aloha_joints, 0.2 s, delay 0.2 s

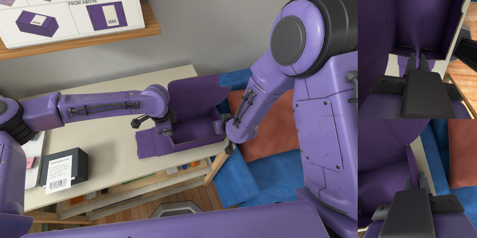R joints 133 -8 1 130 -16 40 0, 471 -215 809, 60 6 -80, 8 -100 -1, 16. L joints 88 27 80 106 -72 -85 19, 435 2 849, 5 -14 -99, -100 -8 -4, 13. Torso joints 717. Base. Head -6 57. Camera 115 -7 1420, 54 -6 -84, -11 -99 0
[1.533, 0.463, 1.388, 1.848, -1.258, -1.476, 0.332, 0.13, 2.318, -0.147, 0.015, 2.264, -0.283, 0.697, -0.006, 0.17, 0.717, 0.000, 0.000, 0.000, -0.105, 0.996]

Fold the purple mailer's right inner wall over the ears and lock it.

[1.551, 0.554, 1.433, 1.902, -1.184, -1.479, 0.390, 0.15, 2.270, -0.170, 0.028, 2.236, -0.233, 0.734, -0.031, 0.14, 0.716, 0.000, 0.000, 0.000, -0.107, 0.994]
